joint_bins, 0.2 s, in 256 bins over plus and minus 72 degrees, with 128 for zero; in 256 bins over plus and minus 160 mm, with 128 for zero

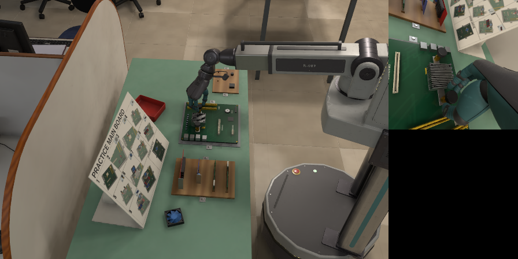R joints -11 82 115 28 -67 -67, 643 204 69, -3 -11 -99, 34 93 -11, 29, tips 15 26 122, 24 69 123, 7 70 123, -8 31 79, -18 32 70. Torso joints 688. Base. Camera 96 1384 1228, 31 -63 -71, -90 -44 0

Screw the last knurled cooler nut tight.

128 129 157 131 105 90 79 128 128 128 128 128 128 128 128 128 128 128 128 128 128 128 128 128 128 128
